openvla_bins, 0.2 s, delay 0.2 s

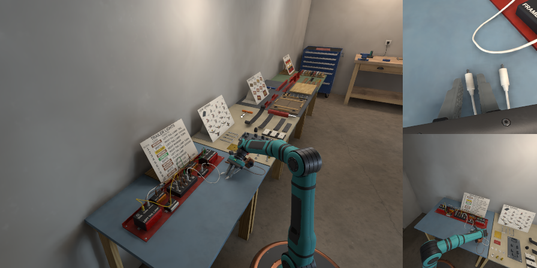R 183 272 1570, -50 86 -6, -68 -35 65, 23. Base. Camera 1859, -1 -87 -49

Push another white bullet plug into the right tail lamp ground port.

127 128 128 128 128 127 53 128 128 128
